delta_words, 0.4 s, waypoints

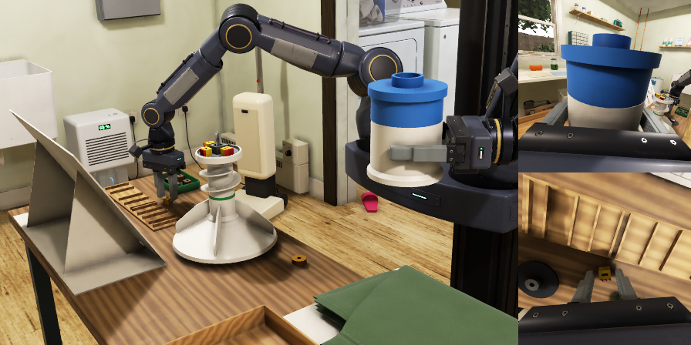R -274 589 1518, 0 100 0, -82 0 57, 36. L 187 266 852, -99 0 17, 17 0 99, 98. Base. Camera 1356, -2 34 94, 100 5 0

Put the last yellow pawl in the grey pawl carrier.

R left 1 down 8 ccw 1 L right 0 tipaway 0 close 10 B500500500
